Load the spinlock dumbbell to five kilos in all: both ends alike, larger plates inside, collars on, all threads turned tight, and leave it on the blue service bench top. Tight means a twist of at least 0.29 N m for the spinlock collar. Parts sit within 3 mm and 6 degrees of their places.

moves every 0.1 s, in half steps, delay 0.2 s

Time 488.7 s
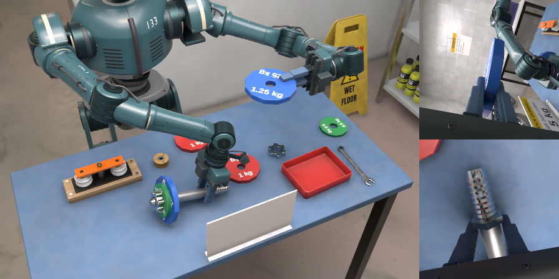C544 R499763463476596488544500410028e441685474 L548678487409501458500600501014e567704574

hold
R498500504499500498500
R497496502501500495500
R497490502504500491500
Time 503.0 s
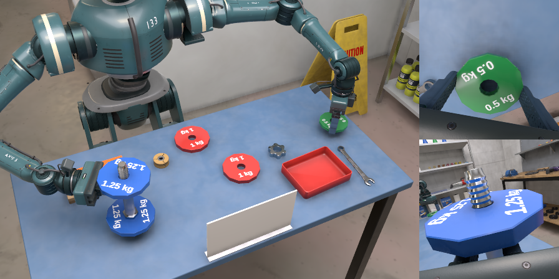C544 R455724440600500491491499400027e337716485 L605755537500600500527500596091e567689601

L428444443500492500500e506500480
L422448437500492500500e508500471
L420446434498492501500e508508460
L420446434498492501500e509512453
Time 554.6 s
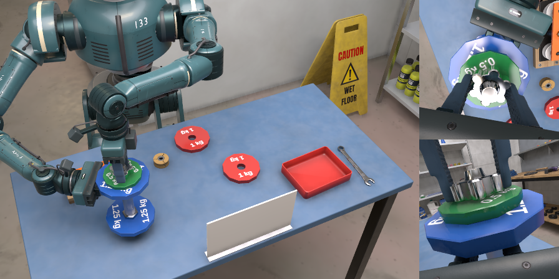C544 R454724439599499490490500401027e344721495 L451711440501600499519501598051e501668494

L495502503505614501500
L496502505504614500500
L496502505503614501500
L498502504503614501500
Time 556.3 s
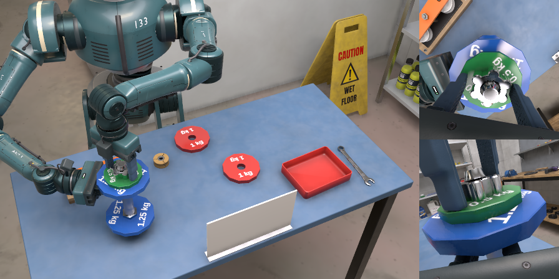C544 R454724440599499490490500401026e344721495 L450711440500600500582500443068e501670494

L500496500
L500486500
L503474501
L509462504
L525458510
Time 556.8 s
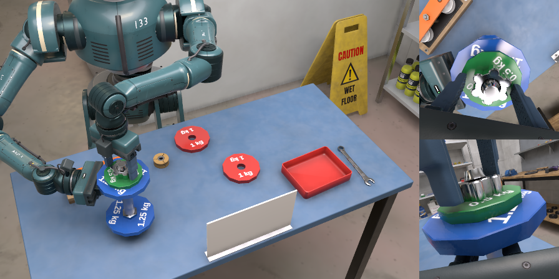C544 R454724440599499490490500400026e344721494 L450708441500600500582500443068e500668494

L543460521
R500500500498502501500 L565472533
R500500500498506501500 L583484543
R502500499498514501500 L596492549
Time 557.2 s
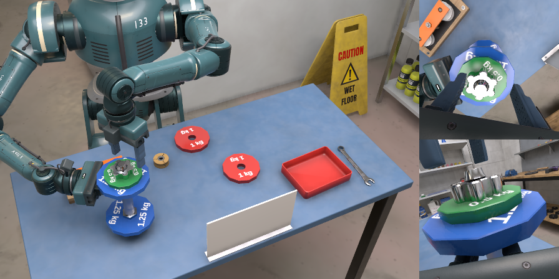C544 R454724440599499490490500401026e344721494 L459700445500600500582500443068e510665496

R501500497498522501500 L601496551e604488547
R507500500496526505500 L596498549e592484551
R514500503495526510500 L586500546503500501500
R527500509489522516500 L570500537
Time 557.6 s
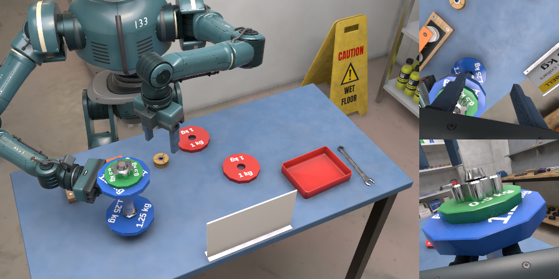C544 R455724439597501476476499403026e341721496 L479699455500600499582499443068e532663506

R534500514486518520500 L551500525
R541500517484514524500 L530500515
R542502519485514525500
R541504517482512525500
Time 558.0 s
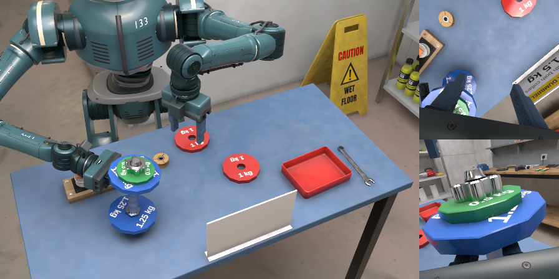C544 R462725442591514461463485408026e342703486 L491699461500600500582500443068e542665512

R538504517482512525500
R535500516482512525500
R537500515482510525500
R537500515481508526500
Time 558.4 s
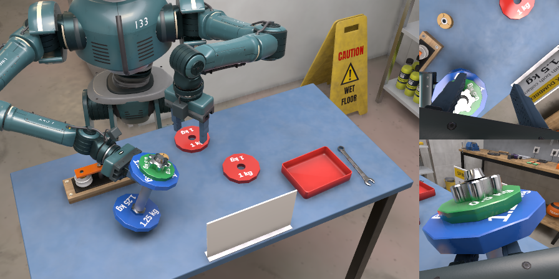C544 R470729446584526452461468414026e353687478 L491699461500600500582500443068e542665512

R538502517481506526500 L499498503
R538498517481502526500
R538498517482500528500
R540502520480498529500
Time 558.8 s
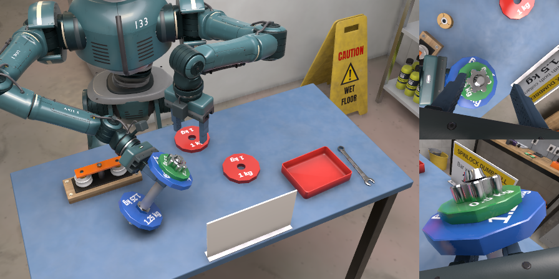C544 R478733449573540444468448421026e375671474 L491699461500600501582500443068e542665512

R540506520480498529500
R538508519480500529500
R534510517481500530500
R531512516482500528500e578492525
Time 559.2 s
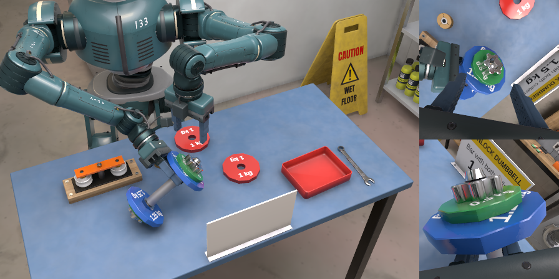C544 R485737452563549440481434427026e390664476 L491699461500600501582500443068e542665512

R528512516482500528500e563514518
R525512515483500527500e554522516
R523512511482500525500e549528515
R521510511483500522500e542532512
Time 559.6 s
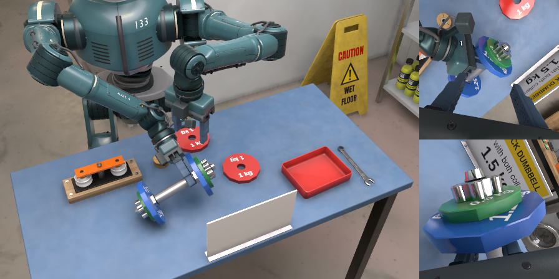C544 R492743456551556434500424435026e408662481 L491699461500600501582500443068e542665512

R517510508486502520500e533538508
R514506508487502517500e527540507
R511502507489502513500e518540503
R509496506491500508500e511524503
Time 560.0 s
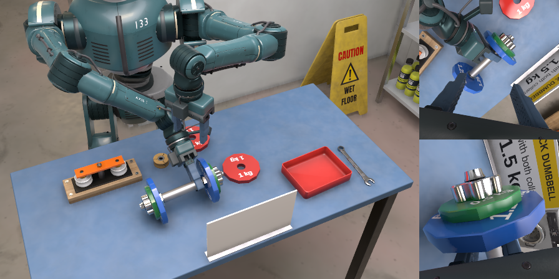C544 R497751458538559429519420444027e419671485 L491699460500600501582500443068e542665512

R507490503492500502500e505514501
R505488504494502501500e499514498
Re495514496
hold
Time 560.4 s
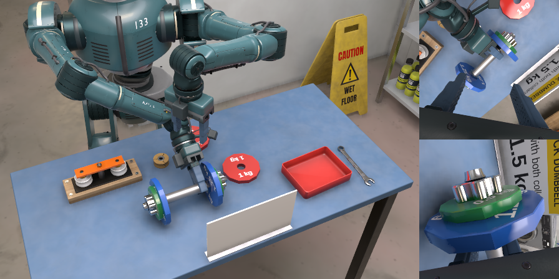C544 R498753457534558426524419447027e420676485 L491699460500600501582500443068e542665512

hold
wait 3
L499496505
hold
hold
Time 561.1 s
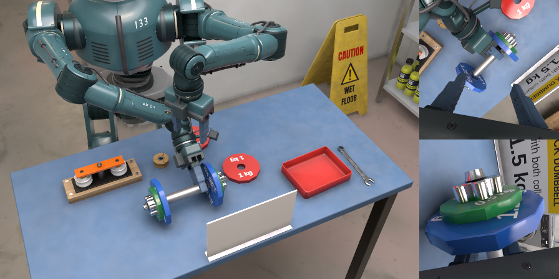C544 R498753458533558426524419447027e420678485 L491699461500600501582500443068e542664512

L498498504
hold
R504498507498498497519
hold
R501502506
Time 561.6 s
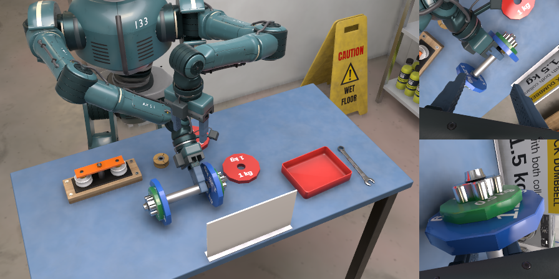C544 R498752458533558425524418448030e420678485 L491699461500600500582500443068e542664512

hold
R498504501
R495494510e489508493
R490484522e481512488
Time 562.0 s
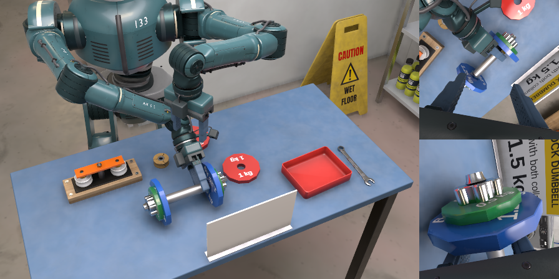C544 R499752458534557425524418448046e420678485 L491699461500600500582500443068e542664512

R483472538e482498490
R477464547e491476496
R479468543e495476499
R485476530
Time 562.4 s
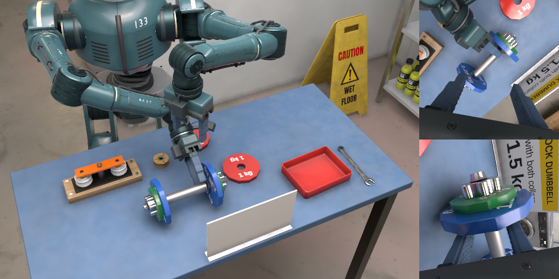C544 R496748464534557426524418448046e417679483 L491699461500600500582500443068e542664512

R492486514
R499492505
R499484503
R498466504
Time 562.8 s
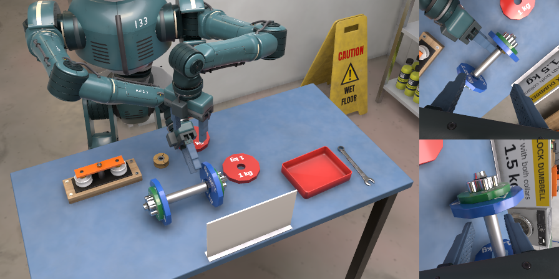C544 R493743470534557425524418448046e416675483 L491699461500600500582500443068e542664512

R497440507
R498422508e491438508
R497428507
R498448504
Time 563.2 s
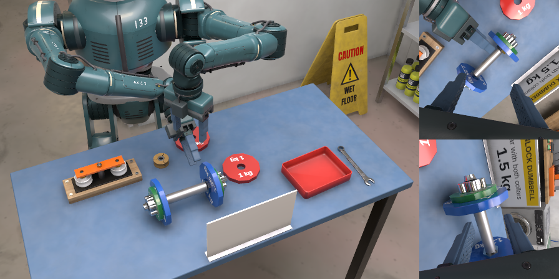C544 R493732471534557426524418448046e414666483 L491699461500600500582500443068e542665512

R498474501
R500490500500502500500
hold
hold
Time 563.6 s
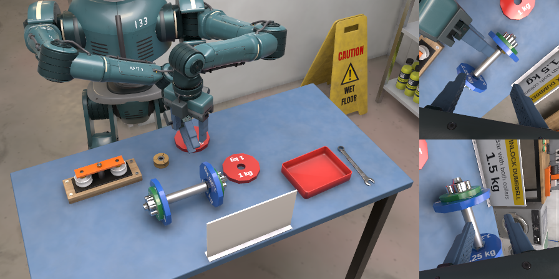C544 R492725472534557425524418448046e413661484 L491699461500600500582500443068e542665512

hold
hold
hold
R501502497
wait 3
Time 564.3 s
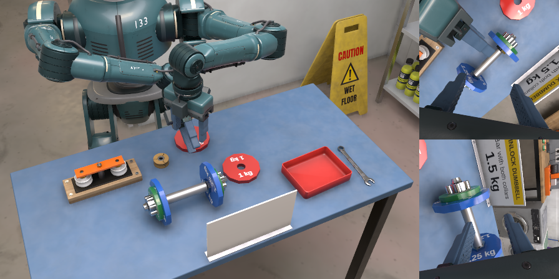C544 R493725471534557425523418448046e413661484 L491699461500600500582500443068e542664512

hold
hold
hold
hold
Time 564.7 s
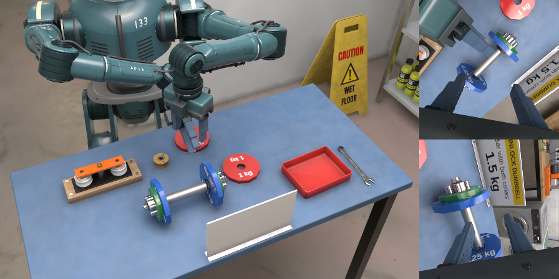C544 R493725471534557425523418448046e413661484 L491699461500600500582500443068e542665512

hold
hold
hold
hold
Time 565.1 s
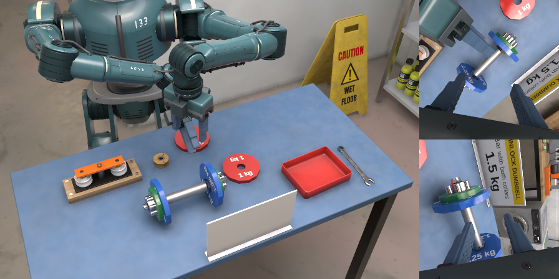C544 R493725471534557425523418448046e413661484 L491699461500600500582500443068e542665512

done
